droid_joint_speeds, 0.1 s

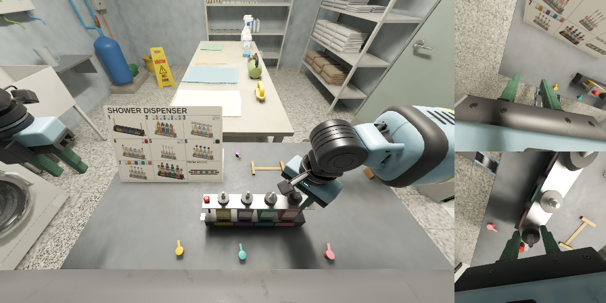R joints 122 49 -101 132 89 -83 -48, 366 -189 937, 0 -1 -100, 75 66 0, 41. L joints 135 76 -94 124 -77 100 -122, 382 358 1054, 1 -1 -100, 15 -99 1, 42. Torso joints 427. Base. Head 0 48. Camera 182 0 1334, 67 0 -74, 0 -100 0

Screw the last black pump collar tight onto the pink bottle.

[-0.08, 0.02, 0.08, 0.00, -0.03, -0.04, -1.82, 0.63, 0.00, -0.01, 0.00, 0.00, 0.00, 0.00, 0.01, 0.62, 0.000, 0.000, 0.000, 0.00, 0.00, 0.00]
